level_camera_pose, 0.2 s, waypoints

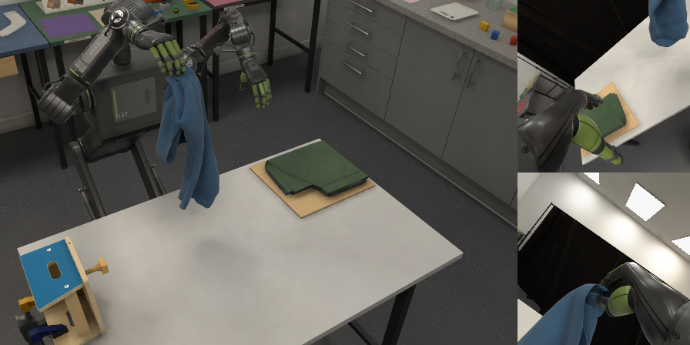R -180 713 1330, 49 72 -49, 50 -69 -52, 3, tips 15 41 123, 22 60 126, 4 58 125, -13 52 122, -27 54 109. L 20 1033 1750, 0 100 0, -56 0 83, 96, tips 15 12 123, 21 -106 124, 4 -106 125, -13 -107 122, -28 -104 102. Base. Camera 1315, 3 62 79, 100 -5 0
R455678583549572451550431448003t500500500i500500500m500500500r500500500l500500500 L505758687500600500444500583096t500500500i500500500m500500500r500500500l500500500 B500500500

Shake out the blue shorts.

R461690583546576454553435445000t504527487i498482493m500491496l500499500 L505758688
